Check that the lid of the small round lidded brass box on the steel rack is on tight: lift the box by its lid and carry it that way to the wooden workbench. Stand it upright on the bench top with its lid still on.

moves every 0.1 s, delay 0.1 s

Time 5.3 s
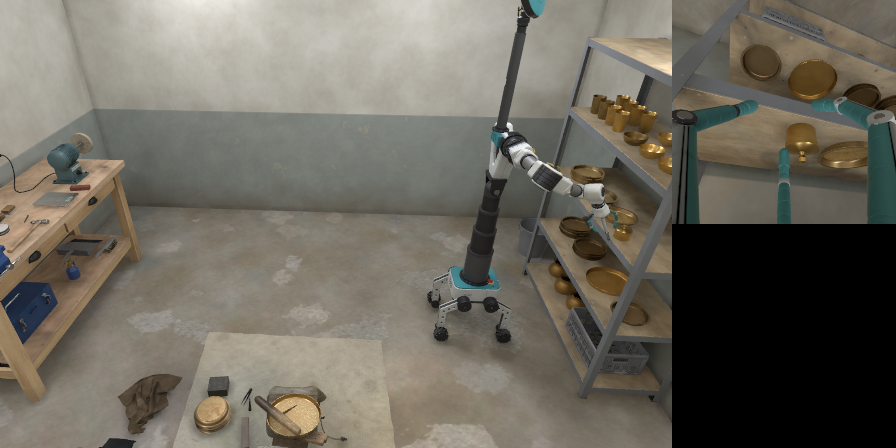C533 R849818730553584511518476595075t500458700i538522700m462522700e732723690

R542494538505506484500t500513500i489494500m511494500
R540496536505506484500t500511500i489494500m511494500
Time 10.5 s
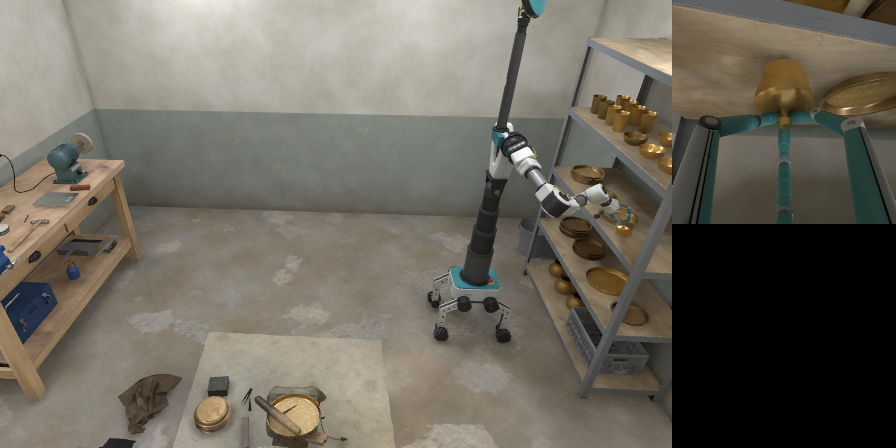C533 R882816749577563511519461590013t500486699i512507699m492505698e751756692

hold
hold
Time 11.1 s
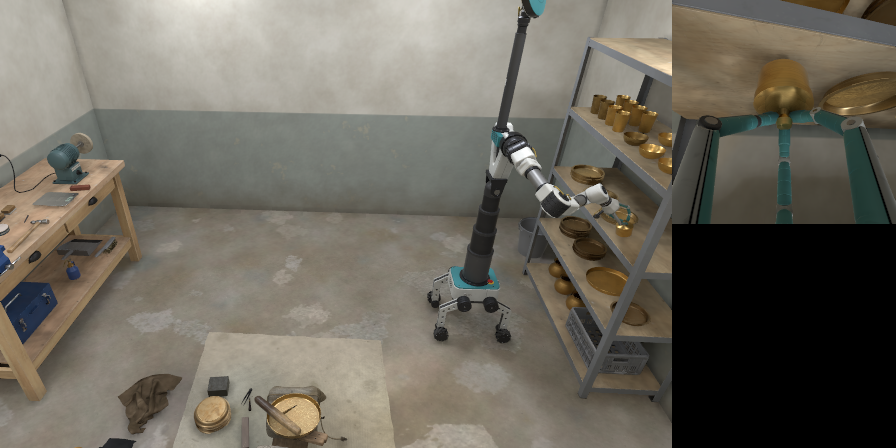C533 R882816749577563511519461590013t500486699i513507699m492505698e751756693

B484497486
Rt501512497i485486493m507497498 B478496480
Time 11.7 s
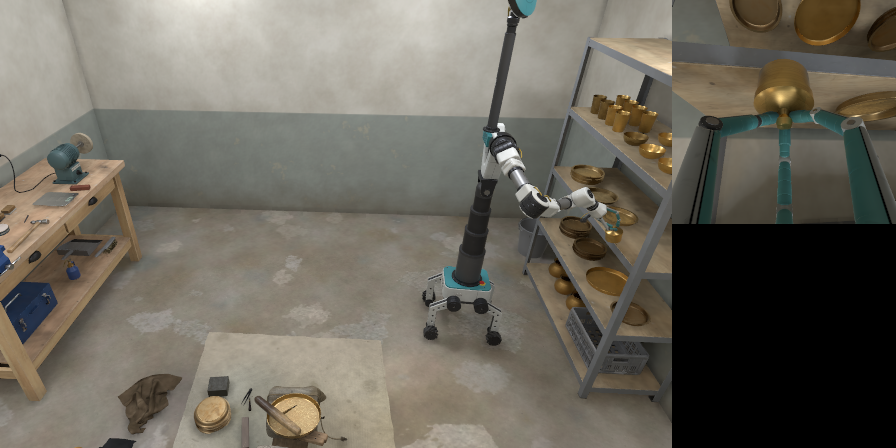C533 R858816734577563504527461588013t500486699i513507699m492506699e726756690

B451492456
B447492452
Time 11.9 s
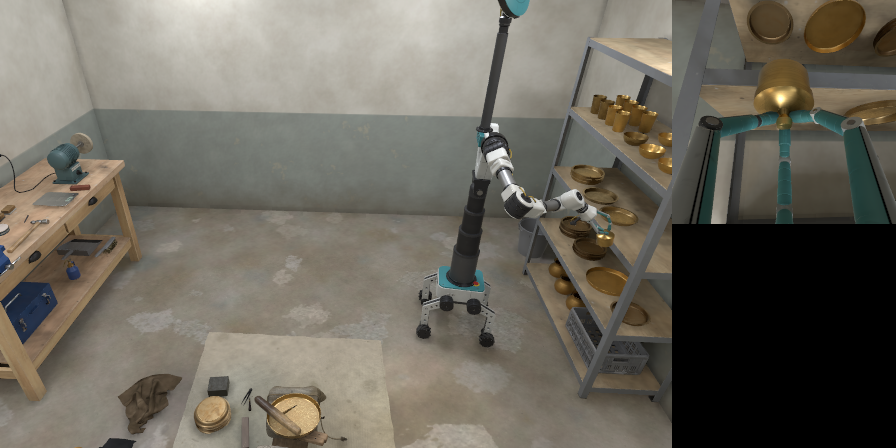C533 R846816727578563500531461587013t500486699i513507699m492506699e708756689

Rt501512496i485486492m506497497 B443491448
R499497503 B439491444
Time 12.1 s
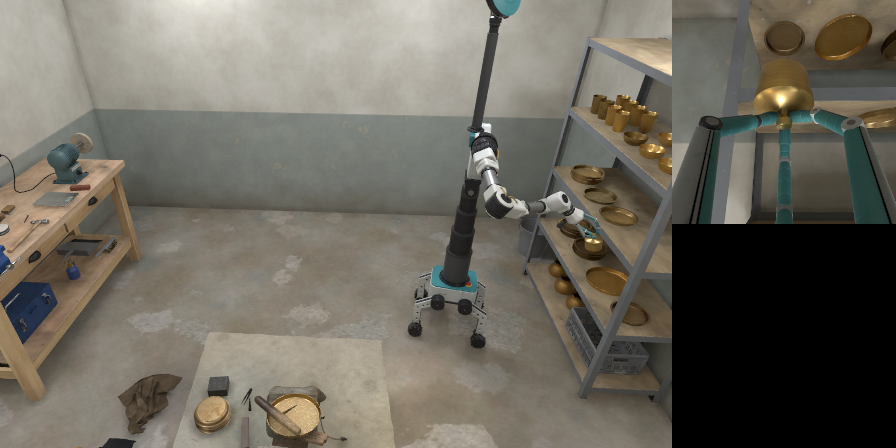C533 R827816717577563495537461584013t500486699i513507699m492506699e686756690

B435490441
B433490439
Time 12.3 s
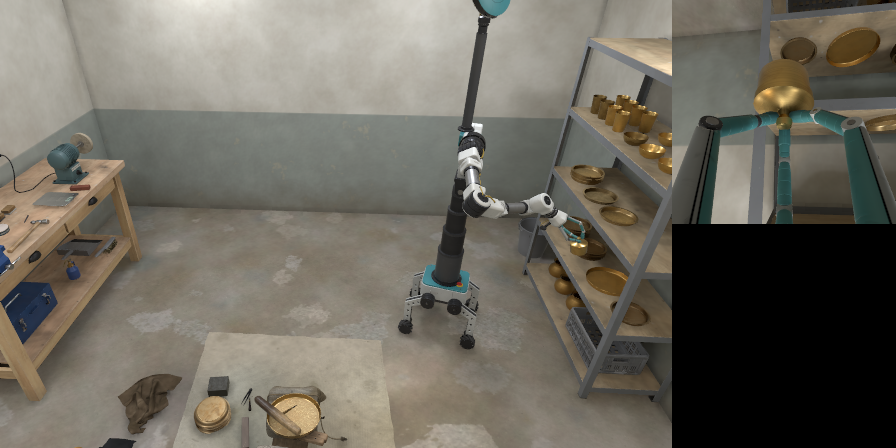C533 R797816706576563487546461580013t500486699i513507699m492506698e662756692

B431490437
B429490435
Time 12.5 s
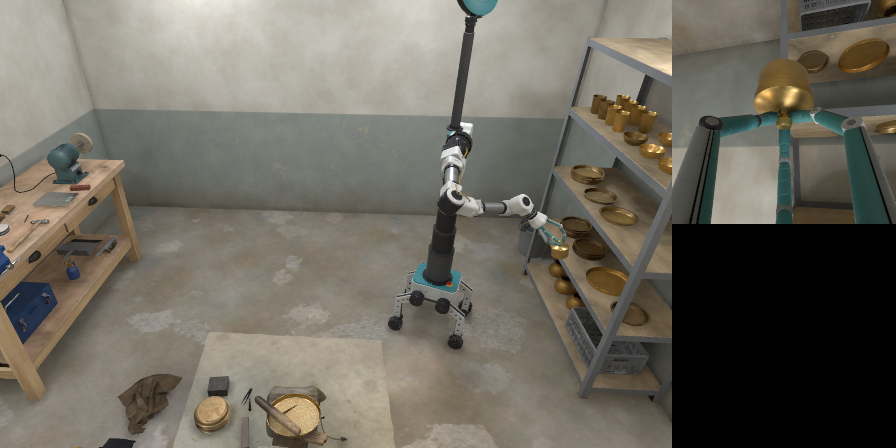C533 R770816699575563480553461575013t500486699i513507699m492506698e634756698

B427489434
B426489433
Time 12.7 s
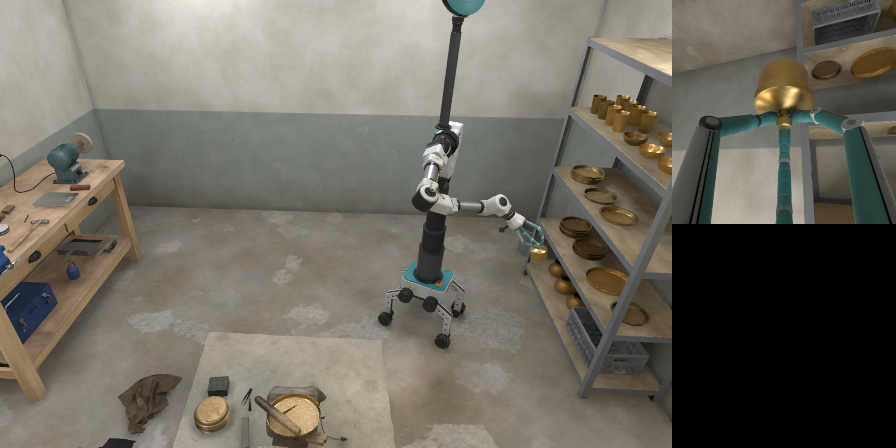C533 R742816694573563473560461570013t500486699i513507699m492506698e607756706

B425489433
B425490433
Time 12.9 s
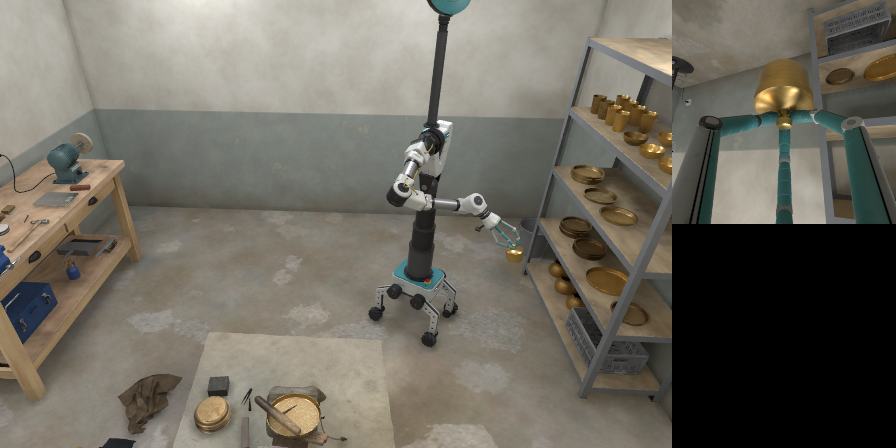C533 R719816693570563467565461565013t500486699i513507699m492506698e578756717

B426490433
B428490434
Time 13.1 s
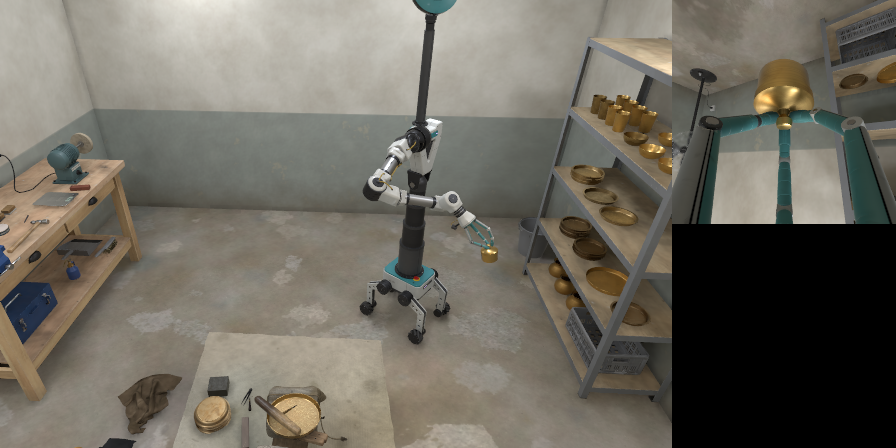C533 R681816693566563459573461556013t500486699i513507699m492506698e551756731

Rt501512495m505497498 B430490436
B431490438
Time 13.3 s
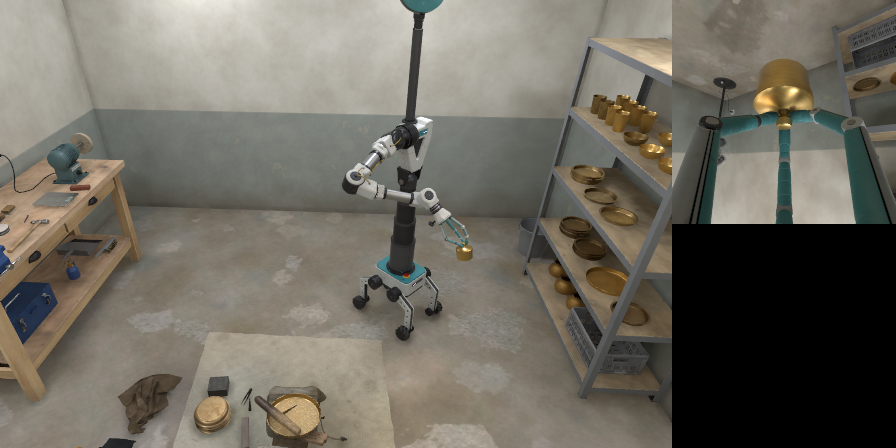C533 R659815696563563454577461551013t500486699i513507699m492506698e526756748

B434490440
B437490443
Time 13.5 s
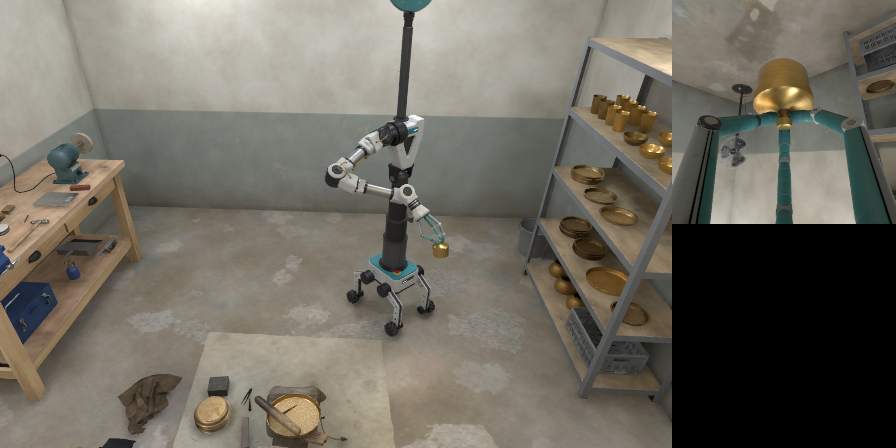C533 R625816704557563447582461542013t500486698i513507699m492506698e504756766

B440491446
B444491449
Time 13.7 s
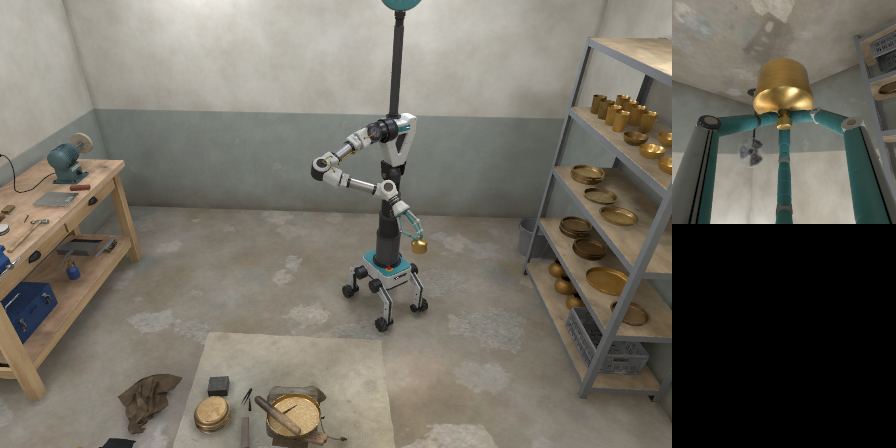C533 R601815712552563443585461535013t500486698i513507699m492506698e485756784

B449492453
B453492457
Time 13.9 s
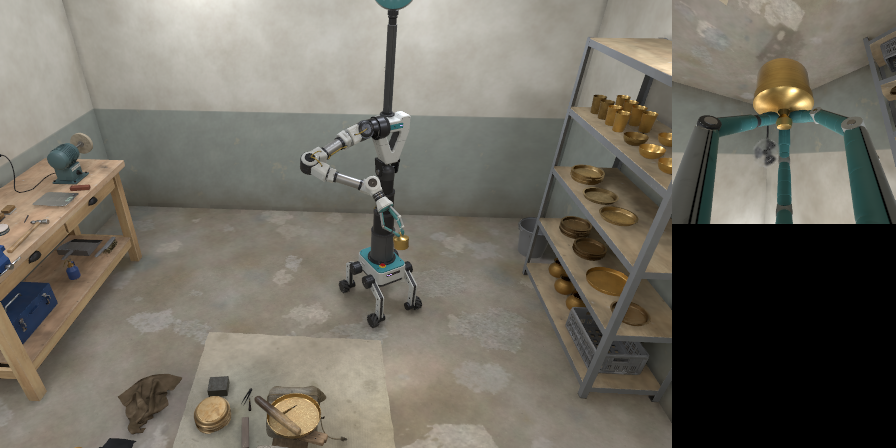C533 R580815720548563439588461528013t500486698i513507699m492506698e470756802

B458493462
B463493466
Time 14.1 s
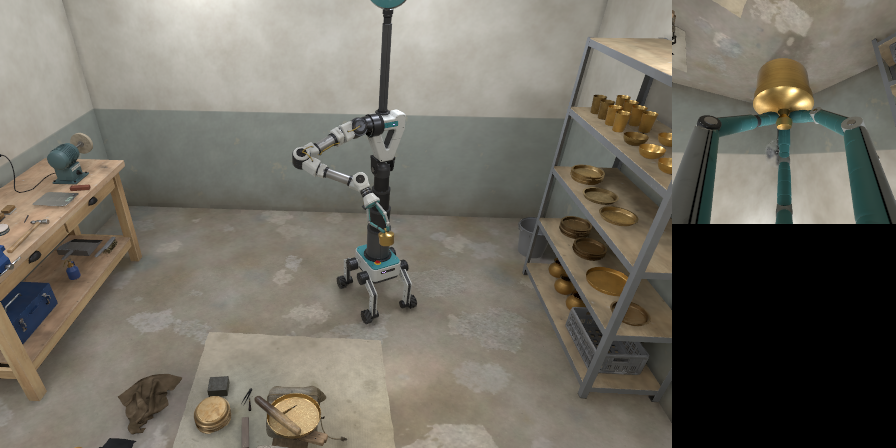C533 R563815729544563436589461523013t500486698i513507699m492506698e458756818

B469494471
B474495476
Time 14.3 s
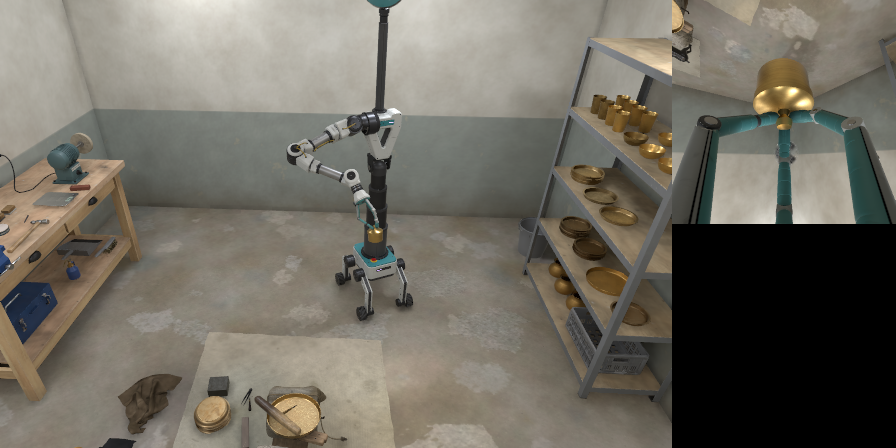C533 R550815736541563434590461518013t500486698i513507699m492506698e449756831

B480497482
B486498487
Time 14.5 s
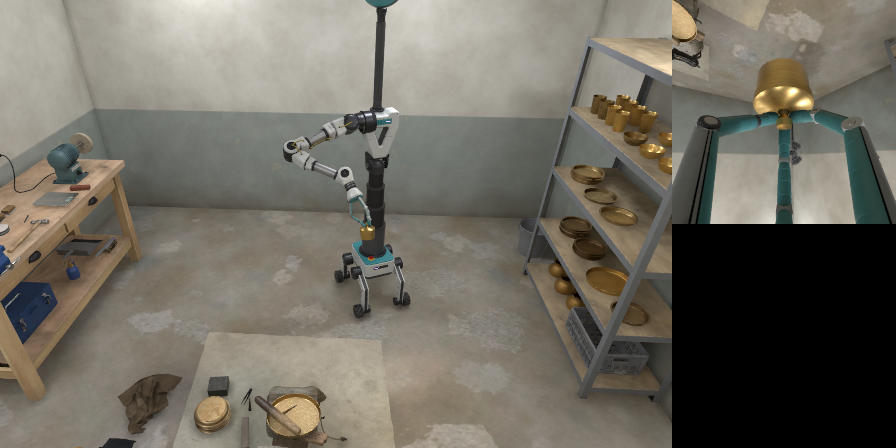C533 R542815741538563433591461515013t500486698i513507699m492505698e443756840

Rt501512496i484486492 B492499493
B497499497
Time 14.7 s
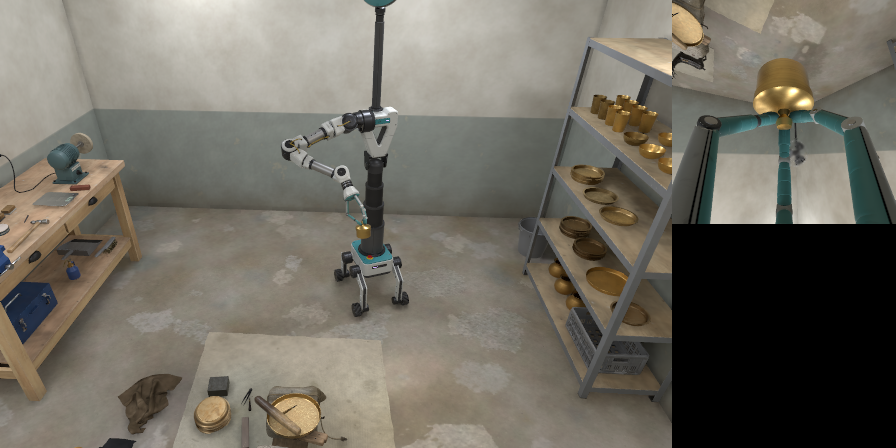C533 R538815744537563432591461514013t500486698i513507699m492506698e440756846

B500496497
B501490492
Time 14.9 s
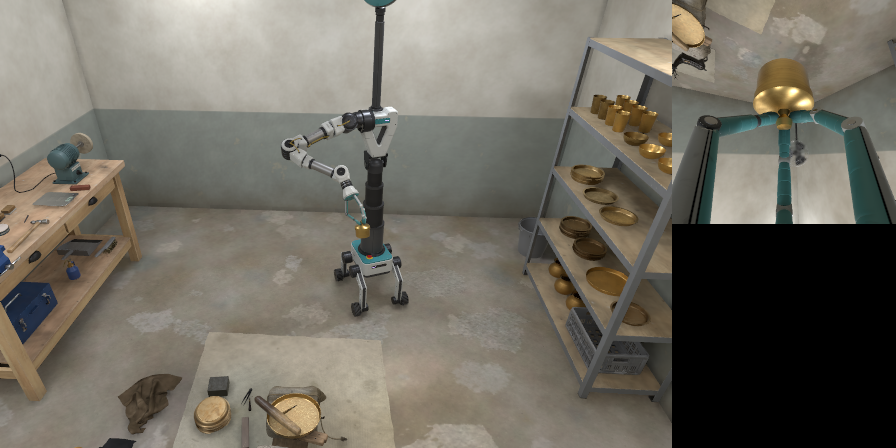C533 R537815744537563432591461513013t500486698i512507699m492505698e439756848

B500484487
B499479483
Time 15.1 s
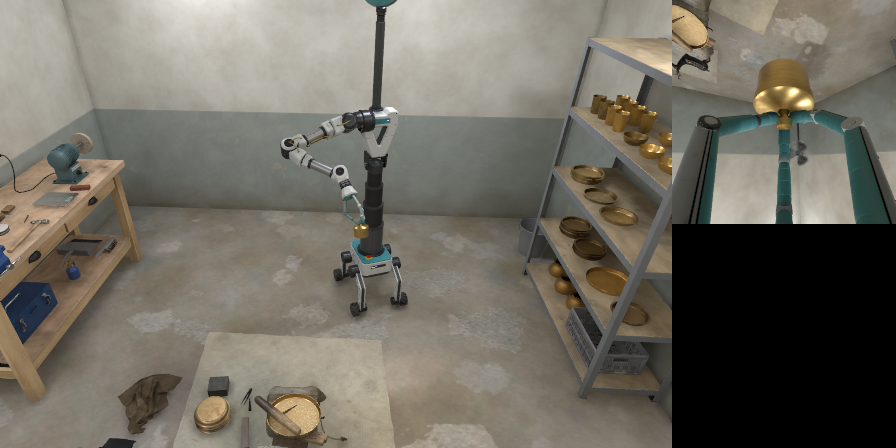C533 R534815744536563431591461512013t500486698i512507699m491505698e437756848

B499474478
B499469473
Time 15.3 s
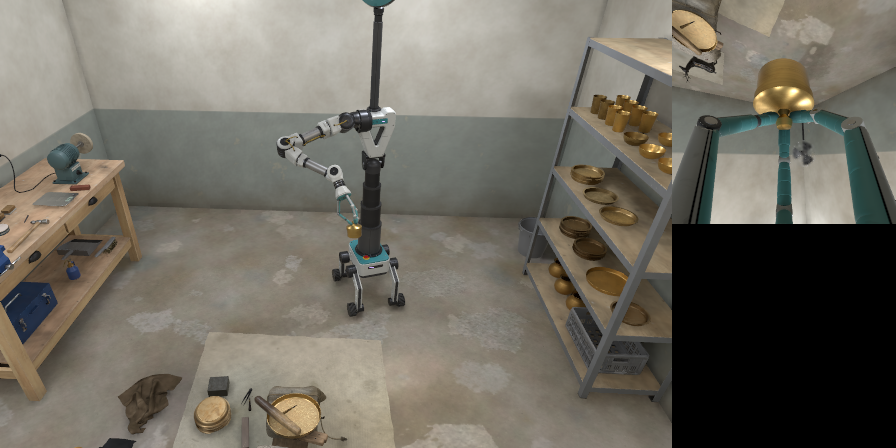C533 R524815744534563430592461509013t500486698i512507699m491505698e431756851

B499464469
B498459466
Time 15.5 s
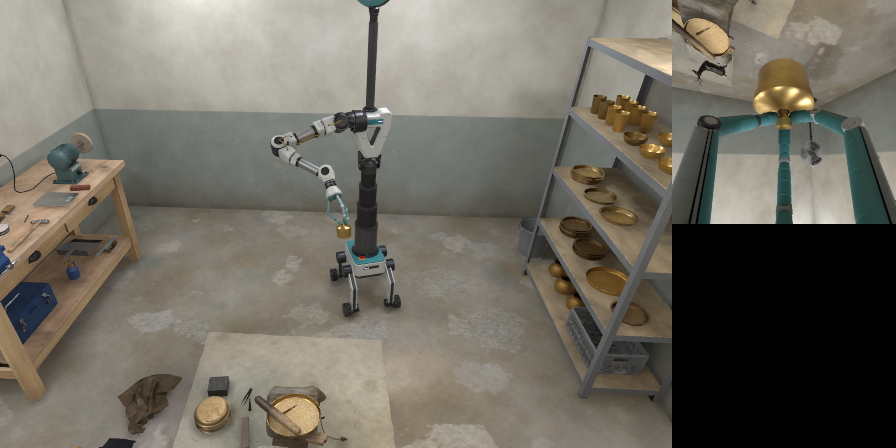C533 R513815743532563429592461507013t500486698i512507699m491505698e422755854

B497455462
B497451458
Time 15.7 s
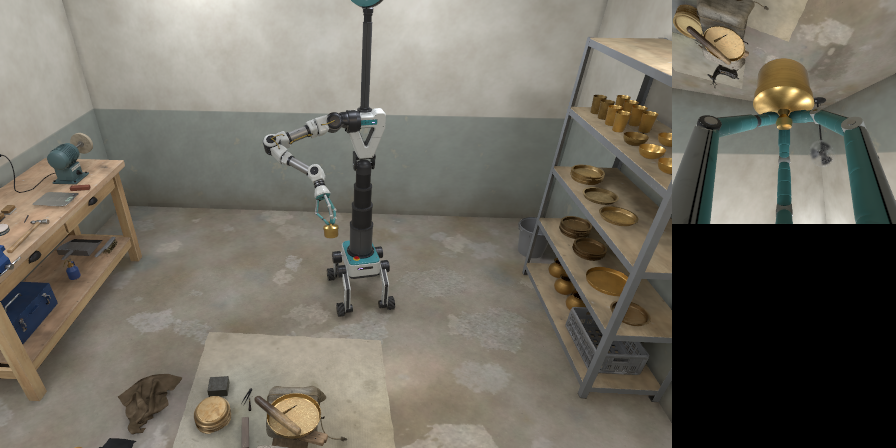C533 R492816744527563427592461501013t500486698i512507699m491505698e411755859

B497448454
B497444452
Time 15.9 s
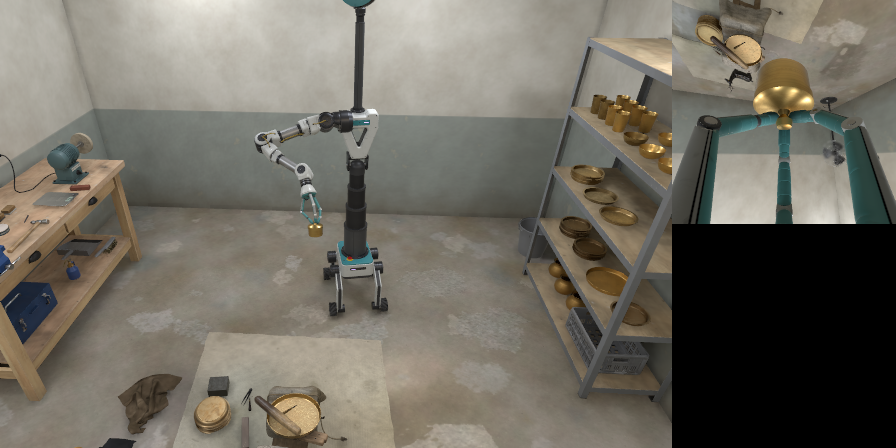C533 R470815747522563426592461495013t500486698i512507699m491505698e398755867

B496441450
B496439447
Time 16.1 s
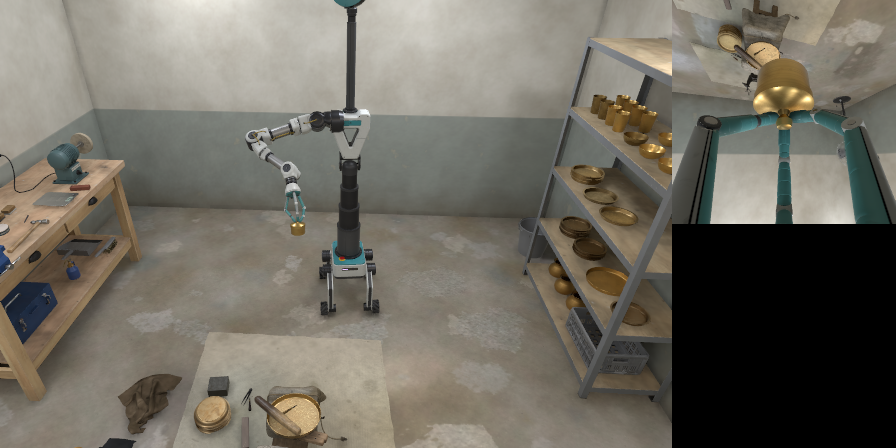C533 R447816751517563424591461488013t500486698i512507699m491505698e384755876

B495437445
B495435444
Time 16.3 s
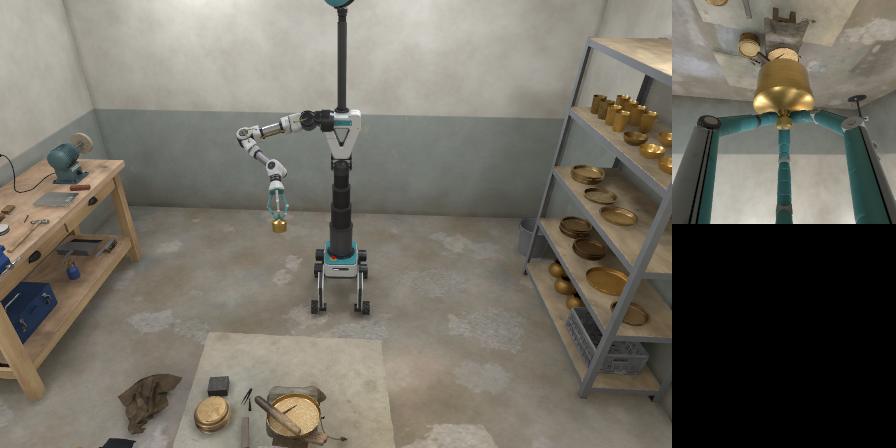C533 R428816756512563423590461483013t500486698i512507699m491505698e369755887

B495434444
B496434443
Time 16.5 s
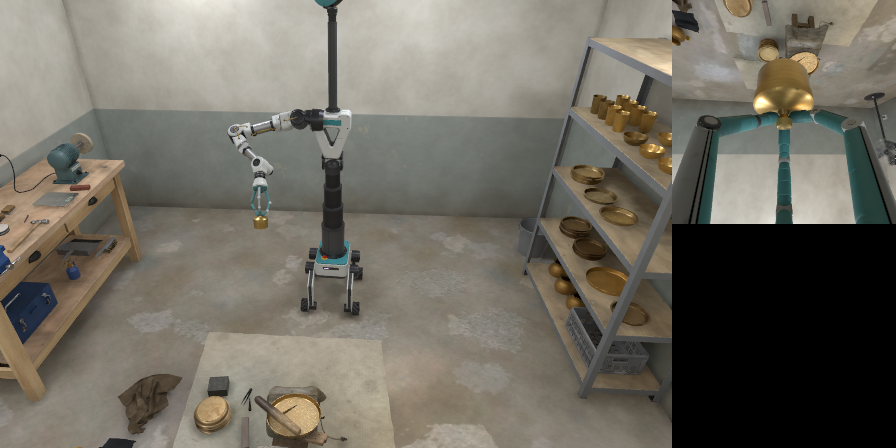C533 R395816767504563423588461473013t500486698i512507699m491505698e354755900

B496434443
B495434443
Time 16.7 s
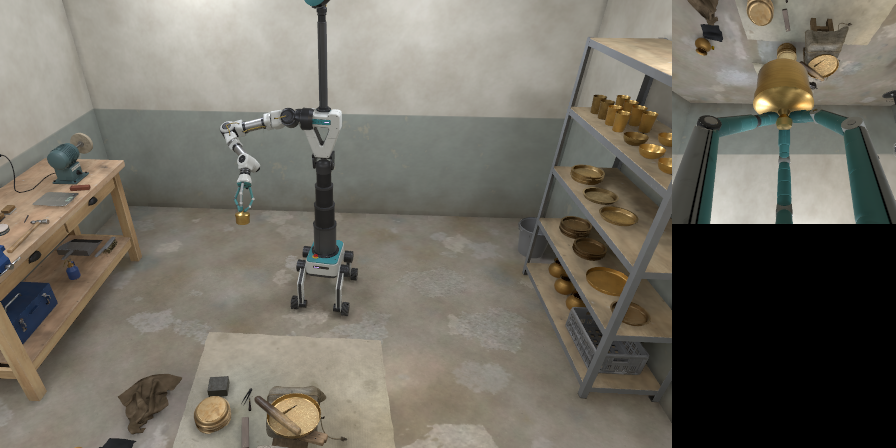C533 R369816779498563422585461466013t500486698i512507699m491505698e339756914

B495434444
Rt501512497m505498499 B496436445
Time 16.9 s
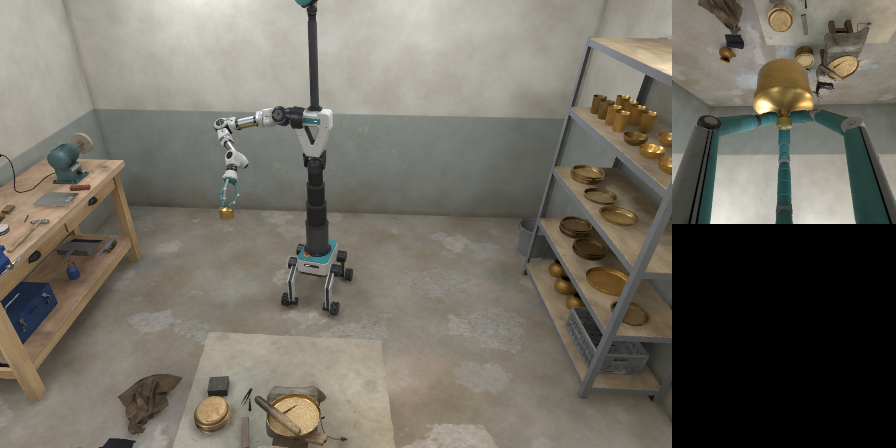C533 R345816793491563423582461459013t500486698i512507699m491505698e326756930

B496438446
B496440448
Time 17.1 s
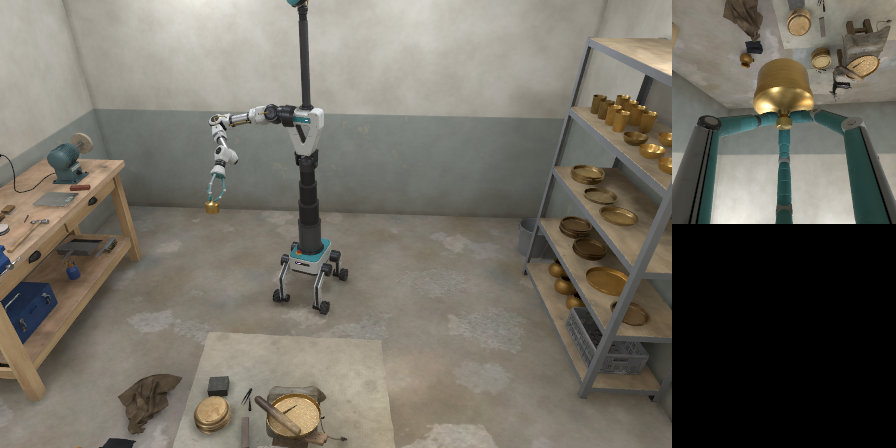C533 R322816808485563424579461452013t500486699i512507699m491506699e315756946

B496443451
B496446453
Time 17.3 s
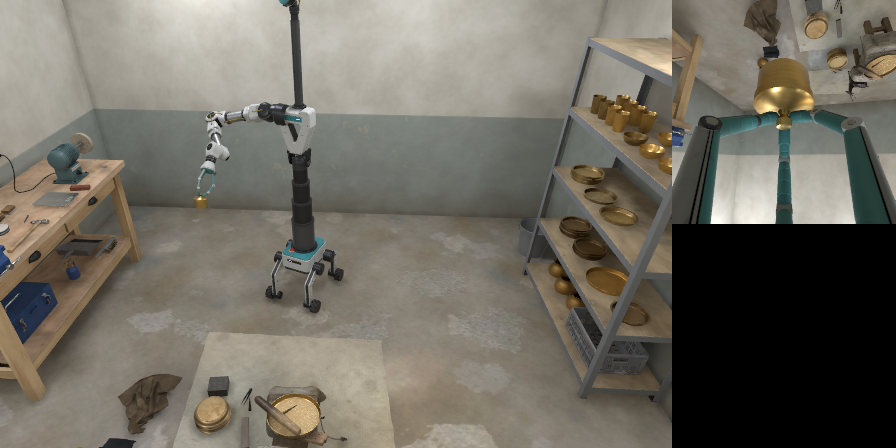C533 R302816824479563425575461446013t500486699i512507699m491506699e306756962

B497449456
B498453460
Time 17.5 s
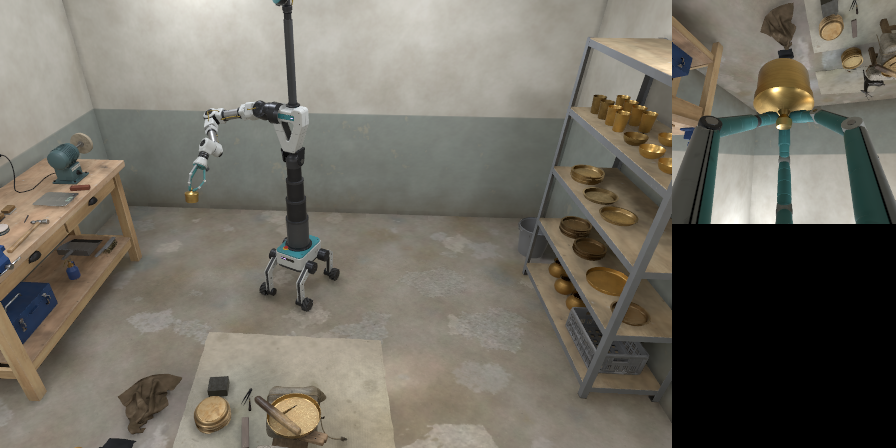C533 R290816835475563426572461442013t500486699i512507699m491506699e299756978

B498458464
B498462467
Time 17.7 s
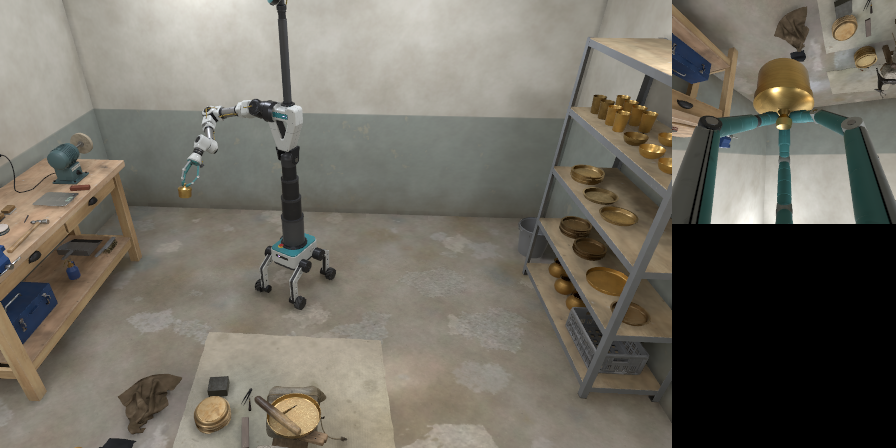C533 R275816850471563428568461438013t500486699i512507699m491506699e293756991

B498467471
B499472476
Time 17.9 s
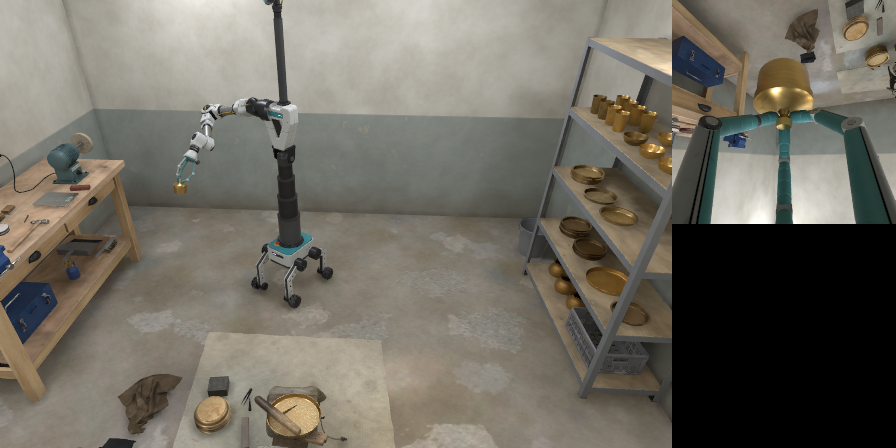C533 R262816865467563430564461434013t500486699i512507699m491506699e289756999

B499477480
B499482485
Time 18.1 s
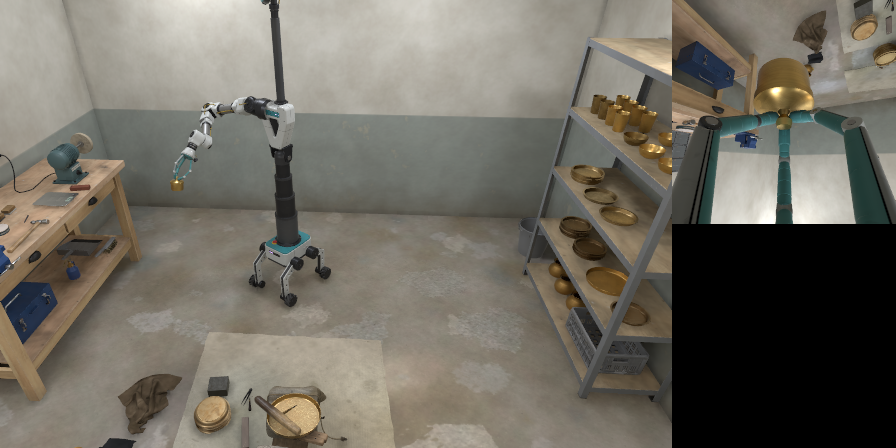C533 R255816874464563431562461432013t500486699i512507699m491506699e287756999

B499488490
B500494495
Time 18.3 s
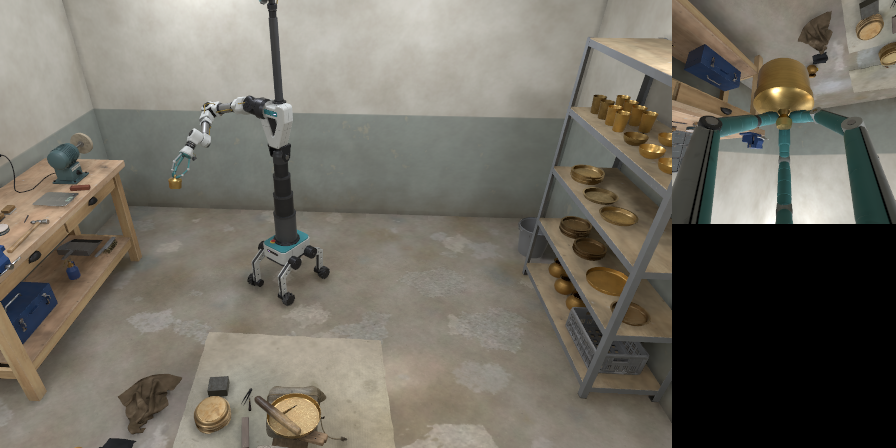C533 R251816879463563432561461431013t500486699i512507699m491506699e285756999

B502498498
B507499498
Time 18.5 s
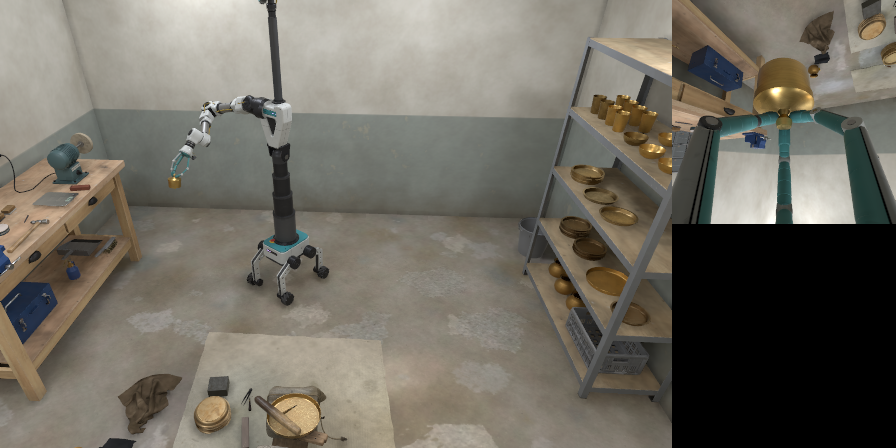C533 R250816881462563432560461430013t500486699i512507699m491506699e285756999

B515497496
B524495493
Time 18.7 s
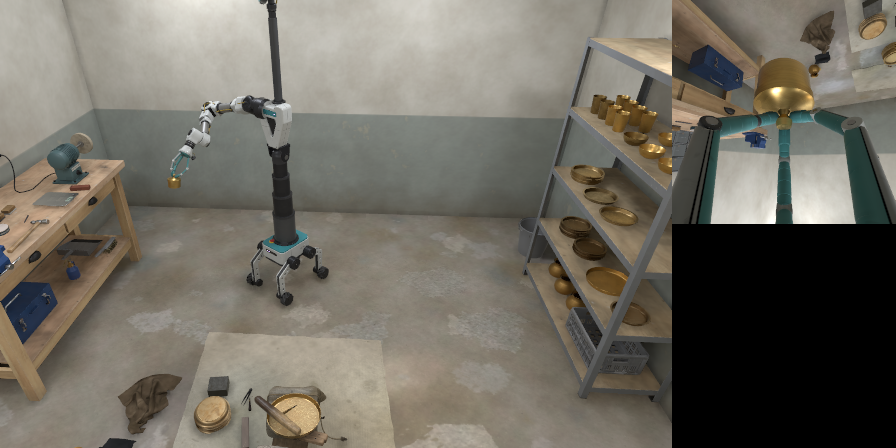C533 R250815880462563432560461430013t500486699i512507699m491506699e284756999

B532493491
B538491490
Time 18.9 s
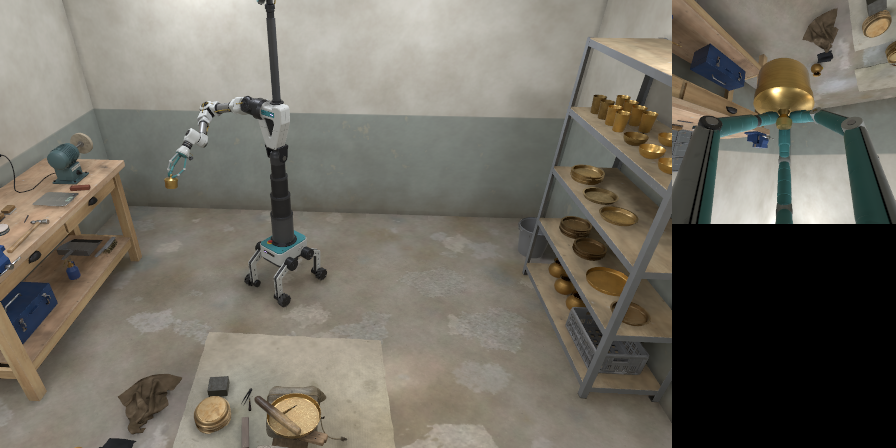C533 R244815878461563433559461429013t500486699i512507699m491506699e281756999

B545490488
B551489486
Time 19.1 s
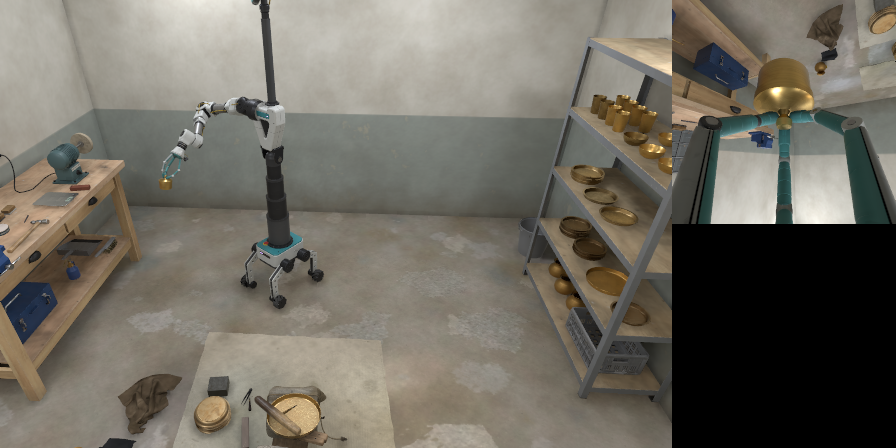C533 R236815876460563433558461428013t500486699i512507699m491506699e276756999

B557488484
B561487483
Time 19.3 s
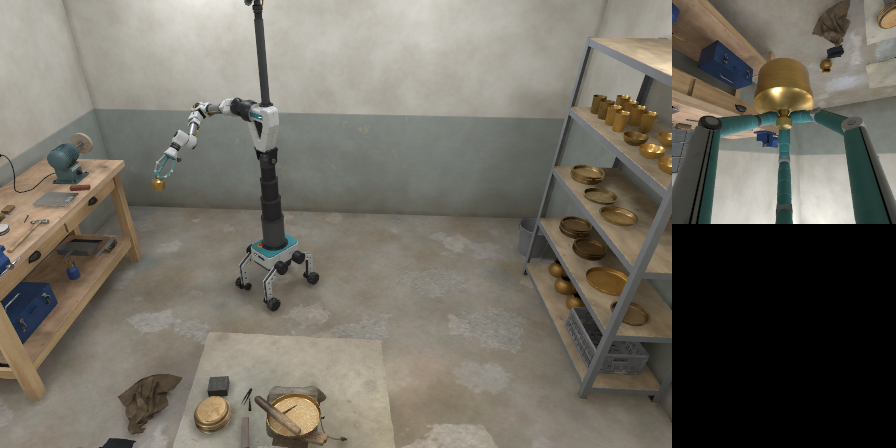C533 R228815873459563434557461427013t500486699i512507699m491506699e269756999

B565486482
B568485482
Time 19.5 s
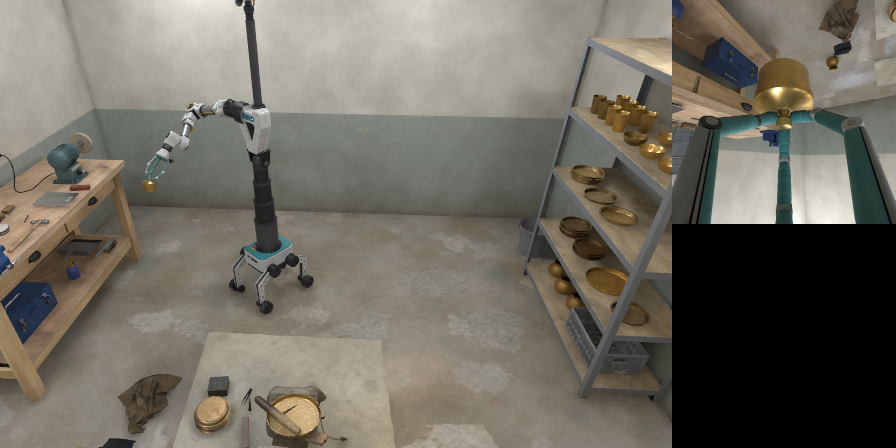C533 R212816869457563435554461426013t500486699i512507699m491506699e260756999

B570484481
B570484481
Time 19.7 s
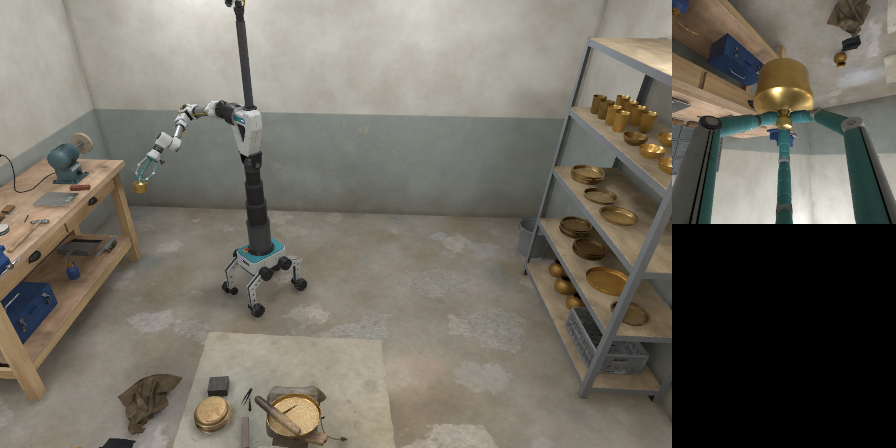C533 R198815865455563437552461424013t500486699i512507699m491506699e250756999

B570484481
B570484481
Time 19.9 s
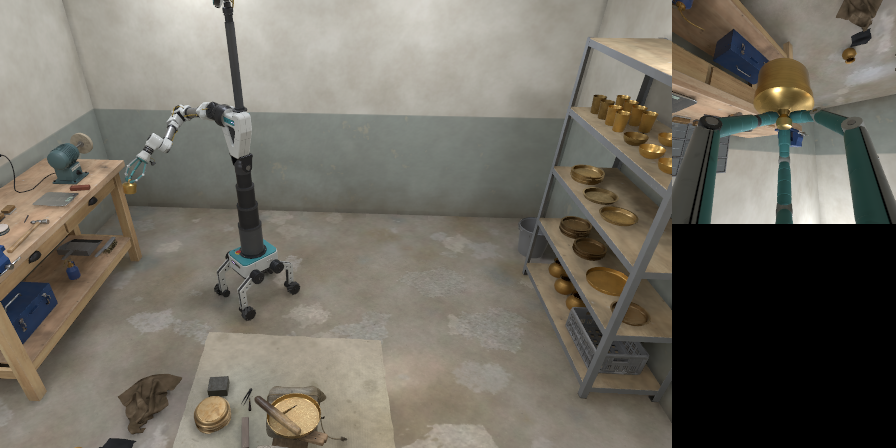C533 R187816862454563438551461423013t500486699i512507699m491506699e239756995

B568485481
B565486482
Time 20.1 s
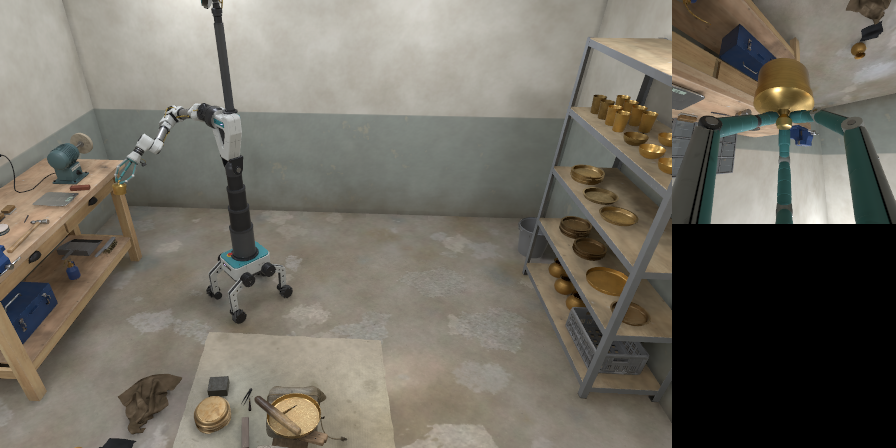C533 R169816859452563439548461421013t500486699i512507699m491506699e229756991

B561486483
B557487484
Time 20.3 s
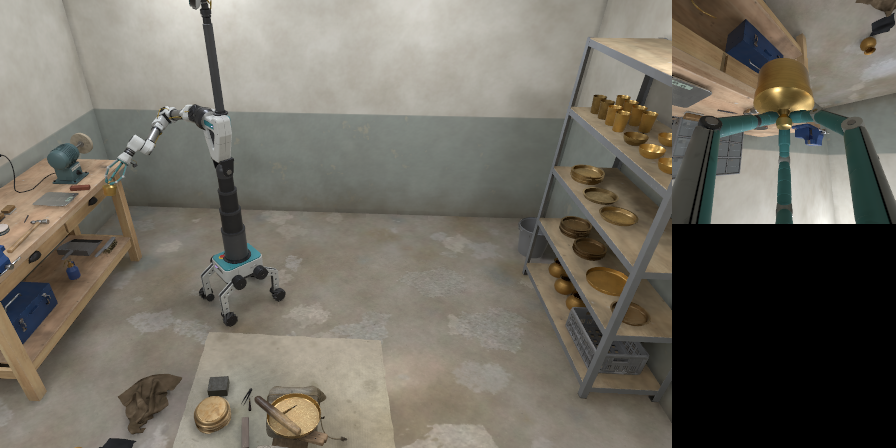C533 R156816856450563441546461420013t500486699i512507699m491506699e219756987

B551489486
B545490488
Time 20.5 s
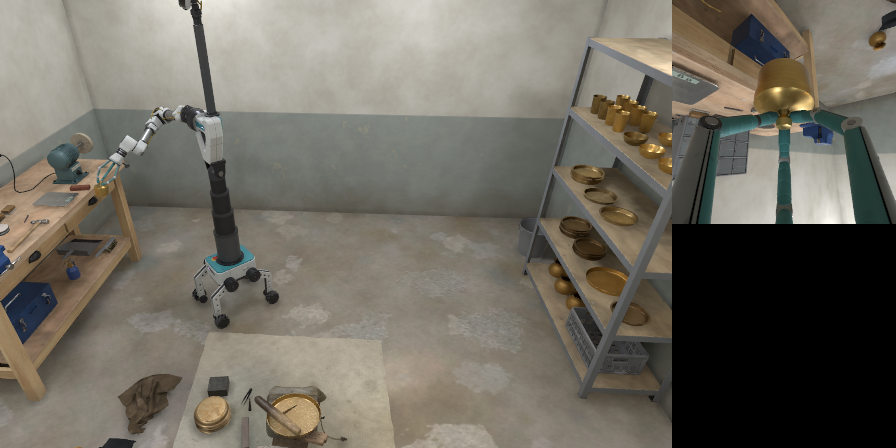C533 R144816855449563442544461419013t500486699i512507699m491506699e210756984

B538491489
B532493491
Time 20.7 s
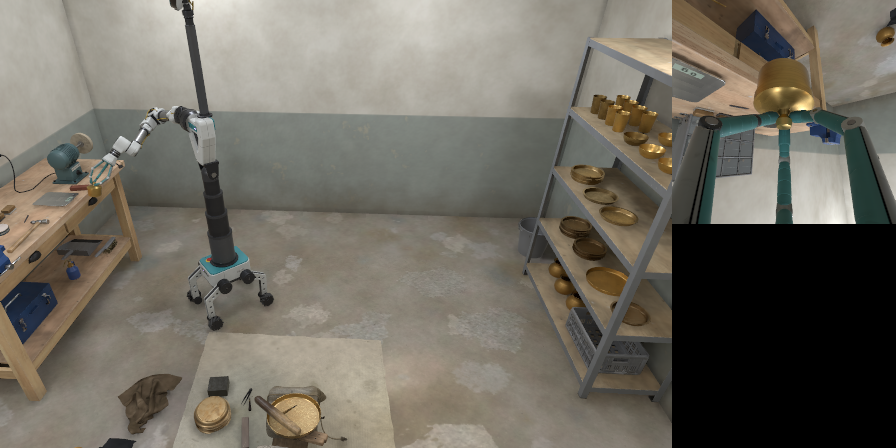C533 R137816854448563442543461418013t500486699i512507699m491506699e202756981

B524495494
B516497496
